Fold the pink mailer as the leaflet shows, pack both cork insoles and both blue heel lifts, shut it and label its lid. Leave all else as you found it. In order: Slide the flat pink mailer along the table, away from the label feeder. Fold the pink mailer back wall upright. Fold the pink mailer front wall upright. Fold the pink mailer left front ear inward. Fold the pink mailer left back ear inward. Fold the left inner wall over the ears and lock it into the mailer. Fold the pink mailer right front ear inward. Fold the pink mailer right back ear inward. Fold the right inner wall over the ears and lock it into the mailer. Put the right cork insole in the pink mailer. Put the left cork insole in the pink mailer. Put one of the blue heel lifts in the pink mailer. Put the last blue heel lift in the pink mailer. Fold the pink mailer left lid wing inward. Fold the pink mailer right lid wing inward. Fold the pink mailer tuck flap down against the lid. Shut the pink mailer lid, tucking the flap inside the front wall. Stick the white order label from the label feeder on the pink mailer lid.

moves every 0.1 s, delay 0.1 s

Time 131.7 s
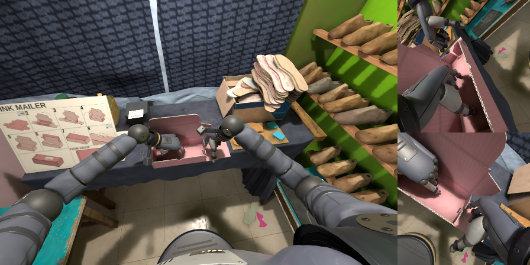C550 R510642343494594467478531592072t515488623i514607623m506543575r490540567l479539560e582614293 L471651347497599515403501476058t513503624i514404626m506456573r490459565l479460558e399602276 E490550

R467501506501505489500i501498501
R472502511503506491500
R481503513503505495500i501500500
R488503512502504499500
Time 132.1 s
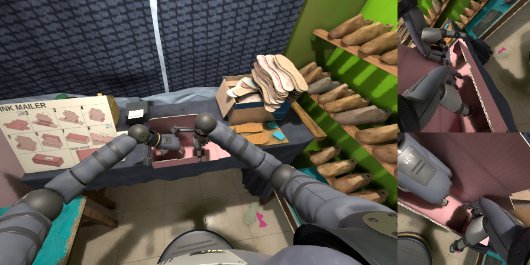C550 R499642346504595470489530595070t515488623i515603624m506543575r490540567l479539560e567613300 L471651347497599515403500476058t513503624i514404626m506456573r490459565l479460558e399602276 E490550

R499502503501501500500
R509501494500497500500i501504499
R517500489500493500500
R523500490500491500500i500505498
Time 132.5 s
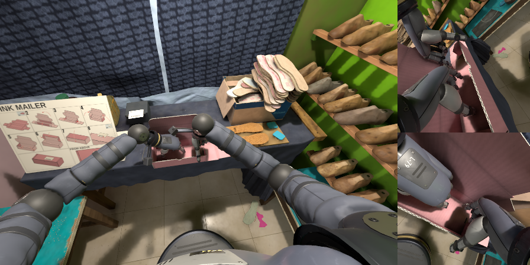C550 R501642344505596471486529595070t515488623i516604624m506543575r490540567l479539560e570614299 L471651347497599515403500476058t513503624i514404626m506456573r490459565l479460558e399602276 E490550

R529501496502489501500i500504498
R533503503503488503500i500502499
R531502513505490510500i500502499
R525500520506493516500i499502499
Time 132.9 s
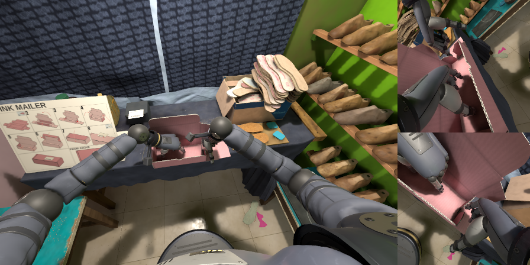C550 R513642344505597476472525593070t515488623i516604624m506543575r490540567l479539560e582613295 L471651347497599515403500476058t513503624i514404626m506456573r490459565l479460558e399602276 E490550

R515499515504496512500
R505500507
R499501503500500501500
hold
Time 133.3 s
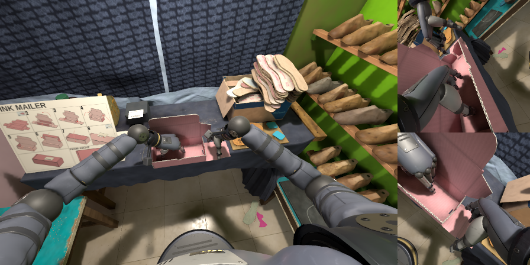C550 R518642348493598481464515592070t515488623i515602625m506543575r490540567l479539560e593611289 L471651347497599515403501476058t513503624i514404626m506456573r490459565l479460558e399602276 E490550

hold
hold
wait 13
R509502498501494499500t500506502i500497501
R520502494504486499500t500513503i500492502m500501499r500501498l500500499
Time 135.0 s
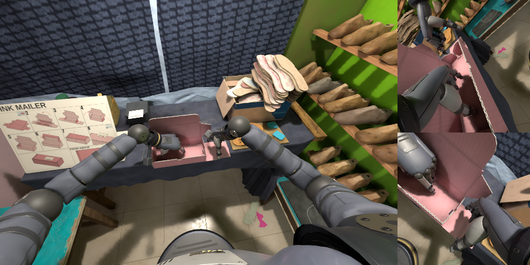C550 R518642348493598481463515592070t515488623i515602625m506543575r490540567l479539560e594610288 L471651347497599515403500476058t513503624i514404626m506456573r490459565l479460558e399602276 E490550

R534503490507477500500t500506501i500497500m500501500r500500499l500499500
R544505486509469501500t500509502i500494502m500500499r500500499l500500499
R549505485511466503500t500517501i500485502m501500497r500500497l500500498
R548505486512467505500t500498499i500502499m501500500r500500501l501500500
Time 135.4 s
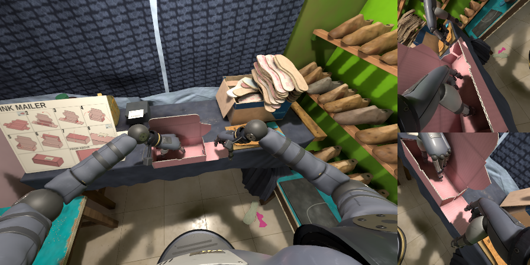C550 R534643343498600491432505573056t515499625i515596626m506544574r490540566l478539559e615598277 L471651347497599515403500476058t513503624i514404626m506456573r490459565l479460558e399602276 E490550

R541505490511474507500m500500501r500500501
R533507495509482509500
R523511499508491512500i500504499l500500501
R517516501508497515500
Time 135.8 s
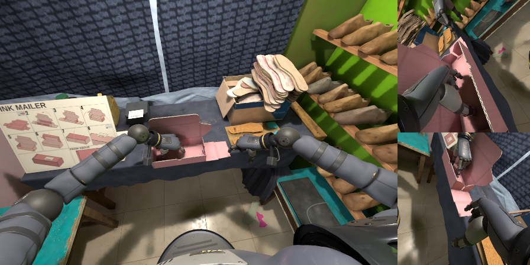C549 R550645339488599505412487546060t515496624i515598625m506544574r490540566l479539559e627585267 L471651347497599515403500476058t513503624i514404626m506456573r490459565l479460558e399602276 E490550

R513522502508500517500
R511527502509500518500
R508529502509500517500
R504528502508501516500
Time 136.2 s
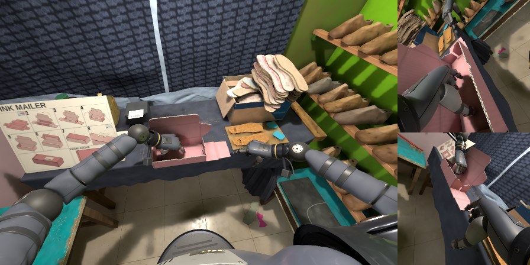C550 R555654340463591517419459542060t515496624i515598625m506544574r490540566l479539560e622598255 L471651347497599515403500476058t513503624i514404626m506456573r490459565l479460558e399602276 E490550

R499525502507501514500
R496523501506502511500
R493519501505502508500e478522494
R491515501503502506500e484516497
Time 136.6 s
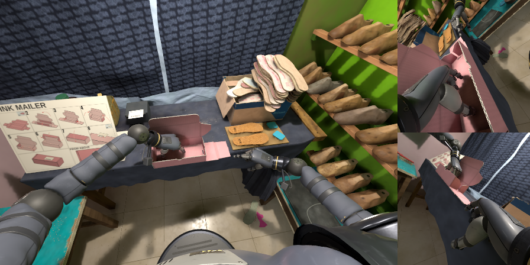C550 R554664340447580527430440539060t515496624i515598625m506544574r490540566l479539560e610612249 L471651347497599515403500476058t513503624i514404626m506456573r490459565l479460558e399602276 E490550

R487509502502501503500e489510499
R483504501
R482501501
R483500500
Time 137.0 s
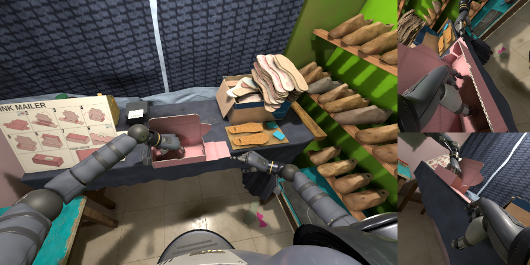C550 R549667340444577530433436538060t515496624i515598625m506544574r490540566l479539560e607615249 L471651347497599515403500476058t513503624i514404626m506456573r490459565l479460558e399602276 E490550

R490495501499499500500
R496490502499497500500
R499484504500494500500
R499480505500492500500
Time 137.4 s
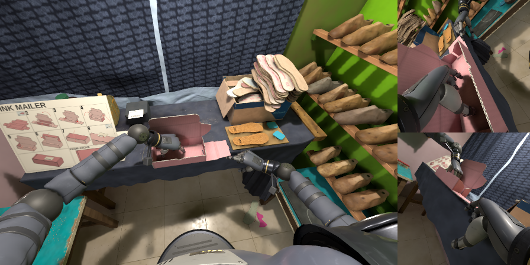C550 R544664340443577528431437536060t515496624i515598625m506544574r490540566l479539560e608614251 L471651347497599515403500476058t513503624i514404626m506456573r490459565l479460558e399602276 E490550

R497476508499491499500
R494474511499489499500
R491473513499488498500e508487530
R488473514499486497500i499502500e505487534
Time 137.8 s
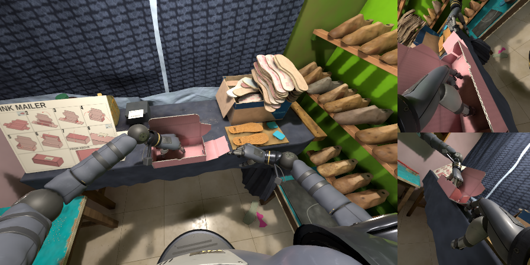C549 R542653343441578519426438525060t515496624i515597625m506544574r490540566l479539560e612609261 L471651347497599515403500476058t513503624i514404626m506456573r490459565l479460558e399602276 E490550

R483473514498484496500e499488538
R479475513498484495500e494490539
R480479510499486495500
R483484507499489495500
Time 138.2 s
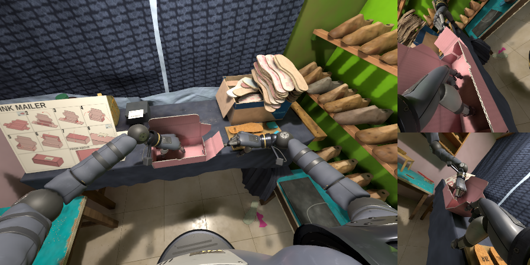C550 R535642347443582505418443509060t515496624i515598626m506544574r490540566l479539560e610605276 L471651347497599515403500476058t513503624i514404626m506456573r490459565l479460558e399602276 E490550

R489492504499493497500i500502499
R496498503500498499500
R499501502i501502499
hold
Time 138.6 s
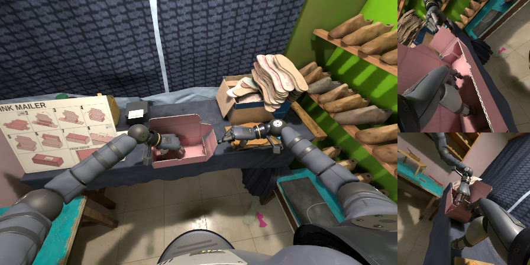C550 R532638348446584500416446502060t515496624i515598625m506544574r490540566l479539560e609604280 L471651347497599515403500476058t513503624i514404626m506456573r490459565l479460558e399602276 E490550

hold
hold
Ri500502500
R498500502
hold
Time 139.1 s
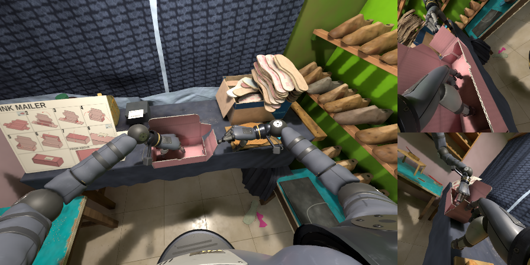C550 R532638348446584500416446502061t515496624i515598625m506544574r490540566l479539560e609604280 L471651347497599515403500476058t513503624i514404626m506456573r490459565l479460558e399602276 E490550

hold
hold
R495500502500498501500t500510500i500492500
R489498502500497501500t500513500i500488500
R482497503501496501500t500513500i500489500
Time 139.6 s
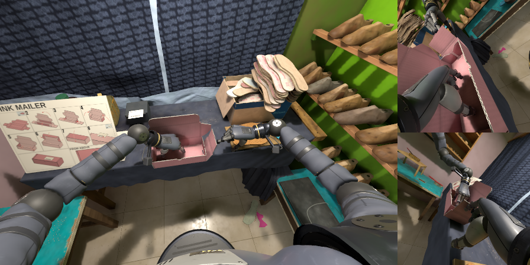C550 R530637349445584499416445500049t516503624i515591626m506544574r490540566l479539560e607605281 L471651347497599515403501476058t513503624i514404626m506456573r490459565l479460558e399602276 E490550

R478496503501495502500t500512500i500490500
R477495503501495503500t500513500i500489500
R478496502501495504500t500512500i500489500
R481498502501496505500t500510500i500488500
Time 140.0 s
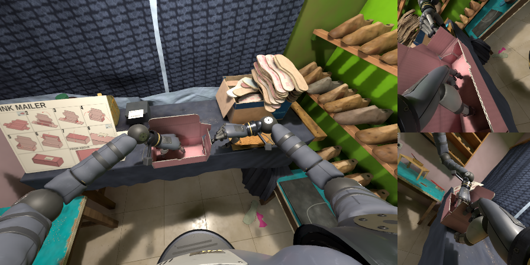C550 R520635349442581497419442493027t515518624i515576626m506544574r490540566l479539560e601607286 L471651347497599515403500476058t513503624i514404626m506456573r490459565l479460558e399602276 E490550

R484501501500497506500t500508500i500489500
R486502501500498507500t500508500i500494500
R487502501500499508500t500502500i500496500
R489501501500500508500t500503500
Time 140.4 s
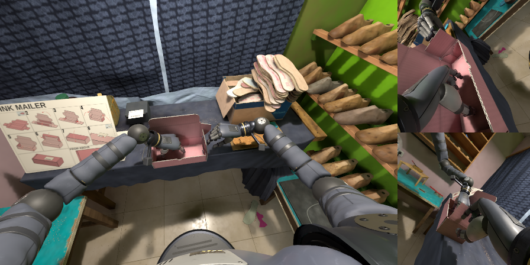C550 R514635349434575495426434490013t515526624i516566626m506543574r490540566l479539560e596611287 L471651347497599515403500476058t513503624i514404626m506456573r490459565l479460558e399602276 E490550

R490500502499500508500i500496499
R490502502499500508500t500508498i500494498m500500498r500501498l500501498
R491503502499501507500t500501500i499504501m501500500r500501500l501500500
R492506502500501505500i498508502m500500501
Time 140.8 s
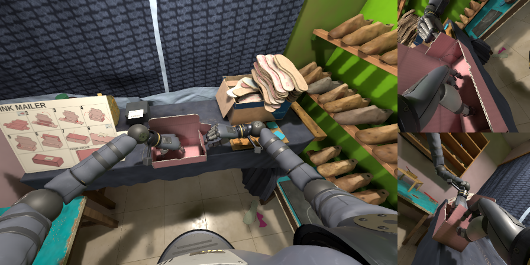C550 R510634349426567495433426490006t515530624i516558623m506544573r490540565l478539559e592613286 L471651347497599515403500476058t513503624i514404626m506456573r490459565l479460558e399602276 E490550

R492508502500501505500i498511503m500500501r500500501l500500501
R493508502499501504500i498510502e494504500
R494508502i499508501
R495506502501500495500i499506501
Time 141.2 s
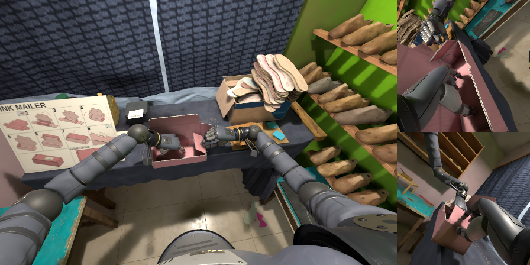C550 R508636349422562495438422492012t515528624i515566626m506544574r490541566l478539559e589616285 L471651347497599515403500476058t513503624i514404626m506456573r490459565l479460558e399601276 E490550

R493505501502500488500
R491504500503500482500t499500500i499502500
R490505499503500479500
R490506500503499480500i500499499
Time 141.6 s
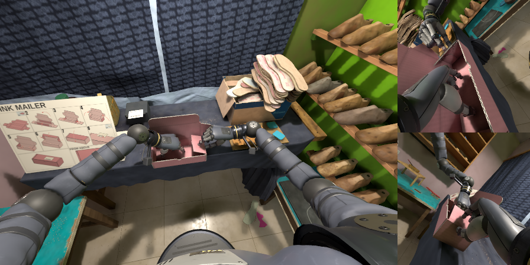C549 R506637349435576498425435489014t515528624i514570626m506544574r490541566l478539560e591613287 L471651347497599515403501476058t513503624i514404626m506456573r490459565l479460558e399602276 E490550

R491507500502499482500t500501500i501497499
R492507500502500483500t501507498i502491498m500500499r500500499l501500499
R492507499502500483500t501509498i502490498m500500497r500500497l501500498
R493508499502500484500
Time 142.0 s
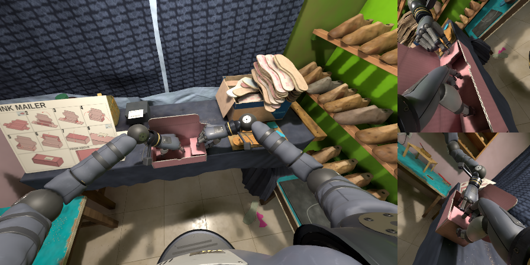C549 R505639349460592501409460486014t514525624i516565625m506544573r490541565l479539559e594606294 L471651347497599515403501476058t513503624i514404626m506456573r490459565l479460558e399602276 E490550

R494508500502499485500m500500497l500500498e498488514
R494509500502499486500
R494509500502500486500r500500499
R494510500501500487500
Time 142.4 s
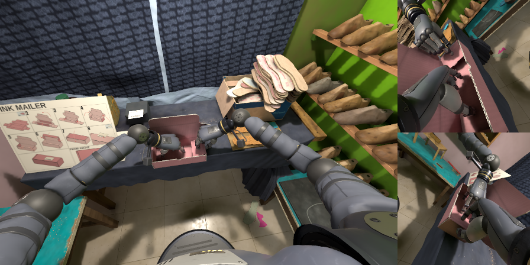C549 R504641349480598505403481485012t514526624i516561624m506544570r490540563l479539557e593602300 L471651347497599515403501476058t513503624i514404626m506456573r490459565l479460558e399602276 E490550

R495511499501500488500t502510498i500499500
R495511500501500490500t502511498i500499500l500500499
R496510500501499492500t502513498i500498500m500500499r500501499
Rt502514497i500497499m500500498r500501498l500501498
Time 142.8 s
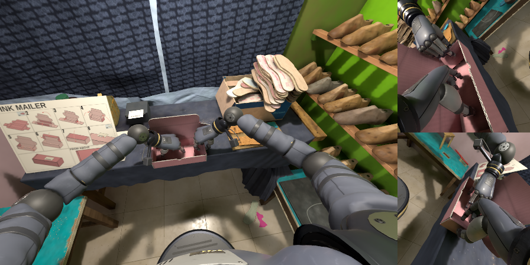C549 R504643349494600507401496485012t514525624i516560624m506544570r490540562l478539556e591600303 L471651347497599515403501476058t513503624i514404626m506456573r490459565l479460558e399602276 E490550

Rt502515496i500496499r500501498
Ri501495499m500501498r500501498
Rt502516496m500500497r500501497l500501498
R497505500t502517496i501494498
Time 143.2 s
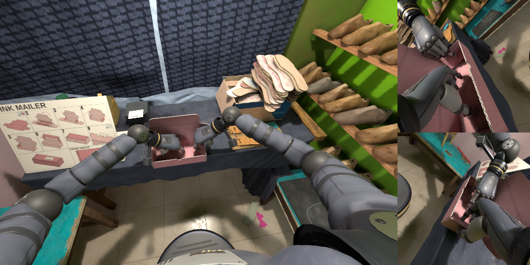C549 R504643349495600507401497484010t514526624i517559624m506544567r490542560l478541554e590600303 L471651347497599515403501476058t513503624i514404626m506456573r490459565l479460558e399602276 E490550

Rm500500497r500501497l500501498
Rt502515497i500497499l500501498
R497505500499500500500t503521494i501492498l501500499
R497506500t503523493i501491497m500500501r500499501l501499501
R497508500i502490497m500500502
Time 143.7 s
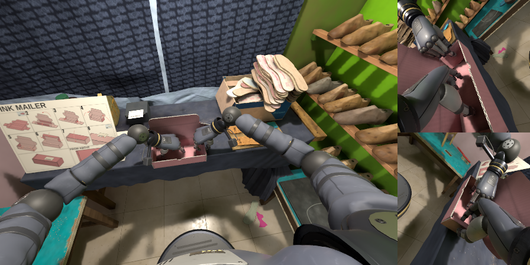C549 R504644349496600507401497484010t514526624i516558623m507544564r490543557l478542552e590600303 L471651347497599515403501476058t513503624i514404626m506456573r490459565l479460558e399602276 E490550

R498509500t503524493i502490496
R498510500t503524492i502490496
R498510500499500501500t503524492i501489496
R499511501t503525491i501488495
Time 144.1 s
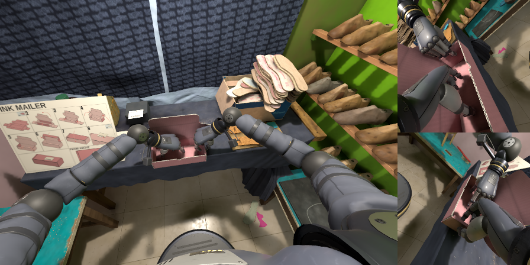C549 R505645349495600508401497485006t515529623i517556623m507544566r490542558l479541553e591600303 L471651347497599515403501476058t513503624i514405626m506456573r490459565l479460558e399602276 E490550

R499512501499500501500t503524492i502485493
R500512501498500503500t503524492i503484493
R501511501498500506500t503525491i503483492
R502511502497500511500t504526490i504482492m500500499
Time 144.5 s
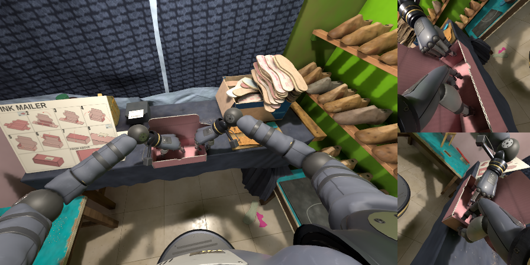C549 R505645350491599507401492485005t514530623i516556623m507544566r490542558l479541553e592601302 L471651347497599515403500476058t513503624i514404626m506456573r490459565l479460558e399602276 E490550

R503510502496500516500t504527490i504481491
R504510501496500518500t504528489i502479490
R503511499496500518500
R502509502497500516500t504527489i503476488m500500499r499501499l500501499
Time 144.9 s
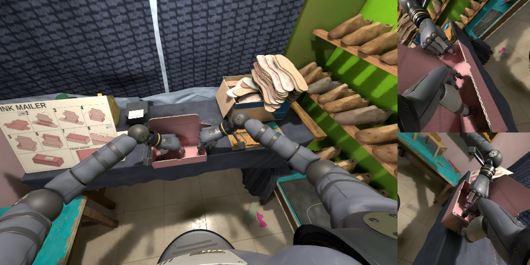C549 R506645349469595503406470486003t513533622i517559624m507544565r490542558l479541553e594605295 L471651347497599515403500476058t513503624i514404626m506456573r490459565l479460558e399602276 E490550

R500509502497500512500t505526489i504473486
Rt505526490i504471485
R497507501500500498500i504469483r500500499
R495507502501499490500t506526489i505468482m500501499l500500499
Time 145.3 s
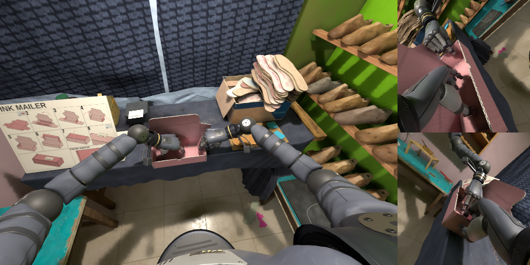C549 R507645349457590501411457487002t513536621i516561625m507544565r490543558l478542552e594607293 L471651347497599515403501476058t513503624i514404626m506456573r490459565l479460558e399602276 E490550

R494507502502499484500t507527488i506467482
R494508501502500481500t507529487i506467481r500501499
R494509501502500479500
R494510501502500480500t506532485m500500499
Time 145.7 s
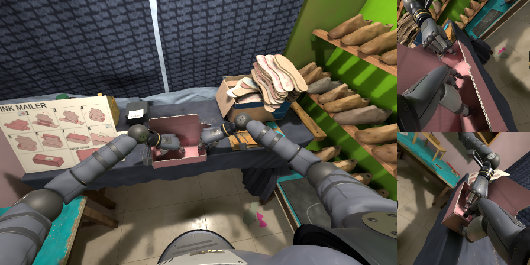C549 R506645349478597504403479485003t513534622i517559624m507545564r490543557l478542551e593602299 L471651347497599515403501476058t513503624i514404626m506456573r490459565l479460558e399602276 E490550

R496511501502500483500
R497514501502500487500t506535483i505471484r500500499
R498516502501499490500
R499518501500499492500
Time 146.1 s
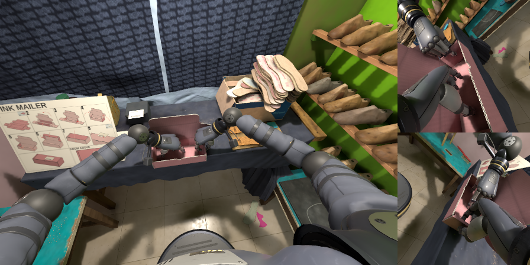C549 R505645350499600508401500485005t514531623i517556622m507545563r490543556l478542551e590599305 L471652348497599515403500476058t513503624i514404626m506456573r490459565l479460558e399602276 E490550

R500521501500500494500
R501521501499500496500
R502521501
Ri504474487
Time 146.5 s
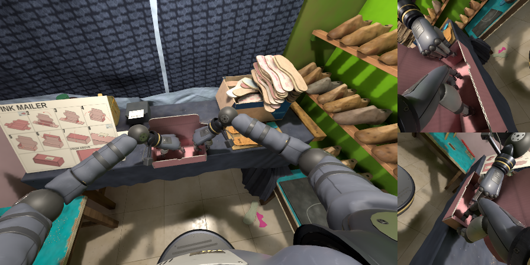C549 R505645350504599509401505485006t515529623i518555621m507545563r490543556l478542551e588599306 L471652348496599515403500476058t512503624i513404626m506456573r490459565l479460558e399602277 E490550

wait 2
R503520501498500499500
R503517501498500502500
R503514501497500506500
R503512502497500510500e510505490
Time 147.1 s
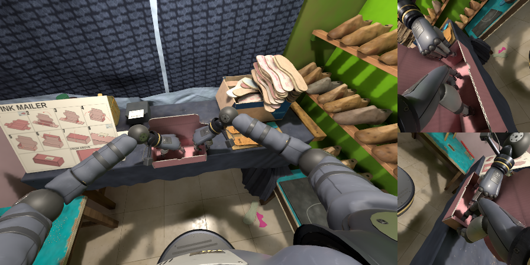C549 R505645350500600509401502484006t515529623i517555622m507545563r490543556l478542551e590600304 L471651348497599515403500476058t512503624i513404626m506456573r490459565l479460558e399602277 E490550

R503510502497500512500
R503510502496500514500
R503510502496500516500i505473484
R503509502496500517500
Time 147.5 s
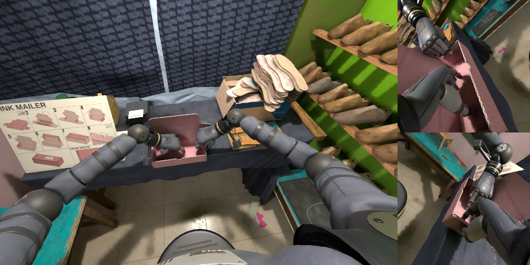C549 R505644349484599505402485485005t514531623i517556623m507545563r490543556l478542551e593601301 L471651347497599515403500476058t512503624i514404626m506456573r490459565l479460558e399602276 E490550

R502509502497500517500
R502509502497500517500
R501508502497500514500t506533485i506469483
R499507502498500510500t506531486i506468481
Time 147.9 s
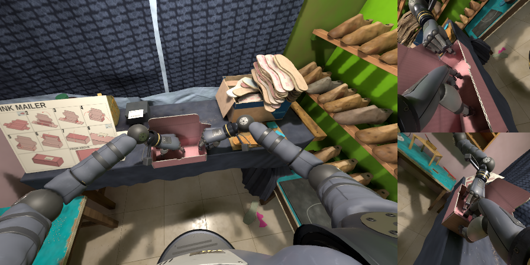C549 R507645349458591501410459486002t513535621i516560624m507545563r490543556l478542551e595607293 L471651347497599515403500476058t513503624i514404626m506456573r490459565l479460558e399602276 E490550

R498507502498500506500
R497506502499500503500t506529487i507465479
hold
hold
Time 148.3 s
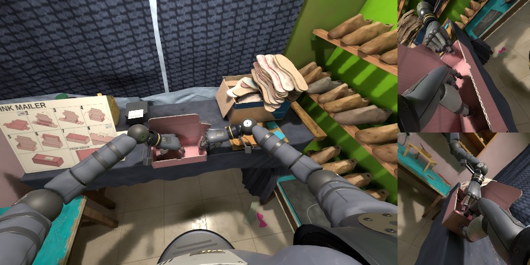C549 R507645349452588500413452487002t513536621i517560624m507545563r490543556l478542551e594608292 L471651347497599515403501476058t513503624i514404626m506456573r490459565l479460558e399602276 E490550

hold
R495506501500500494500t506525489i506469483
R494506501501500487500t505518494i504476488l500500499
R493507501503499480500t504512497i503481492
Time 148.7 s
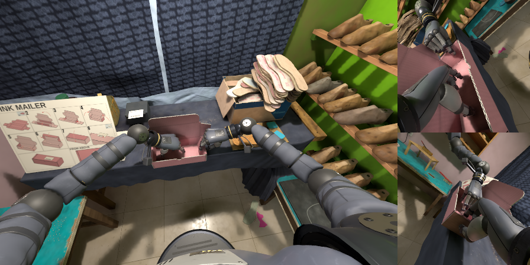C549 R507645349460592502409461487002t513535621i516560624m507545563r490543556l478542551e595606294 L471651347497599515403501476058t513503624i514404626m506456573r490459565l479460558e399602276 E490550

R492509500503499475500t504509498i503485494
R493510500503500475500t503508499i501489496
R494513501503500479500t503508498i501491497
R497516501501500486500t502509498i500494498
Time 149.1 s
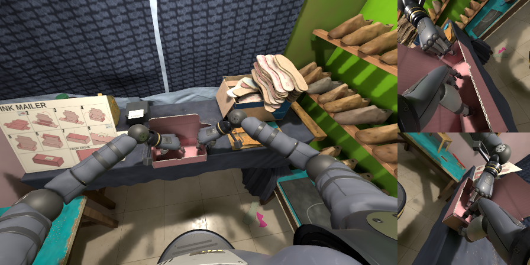C549 R506645349492599507401493485007t514530624i516557623m507545563r490543556l478542550e592600302 L471651347497599515403500476058t513503624i514404626m506456573r490459565l479460558e399602276 E490550

R499517501500500492500t502510498i501495499
R500519500500500494500t501510498i501496499
R500519500500500495500t501510498i501495499
R501518501
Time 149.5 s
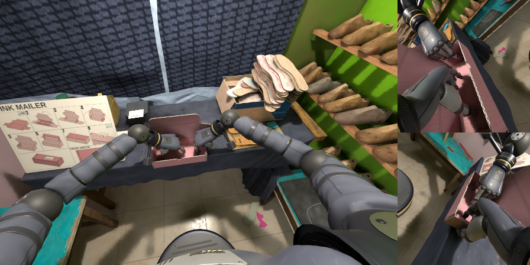C549 R505648349500600508401501485010t515528624i516560624m507545562r490543556l478542550e590600304 L471651347497599515403500476058t513503624i514404626m506456573r490459565l479460558e399602276 E490550

R502517501499500497500i500495499
R503516501t501511497
hold
R503515501499500499500i501495499
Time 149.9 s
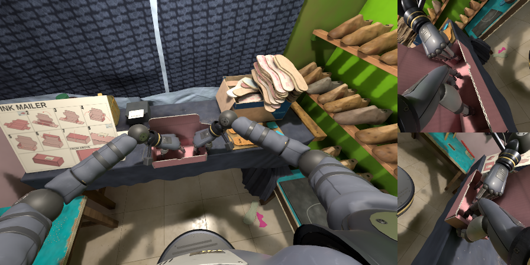C549 R505650350502600508401503485012t514526624i516561624m507546560r490543556l478542550e589600305 L471651347497599515403500476058t512503624i514403626m506456573r490459565l479460558e400602276 E490550

hold
R504513501t502516497i502492498m500499503r500500501l501500501
R504510501498500500500t503528491i503480492m500499504l501500502
R504507501498500502500t505541482i506468483
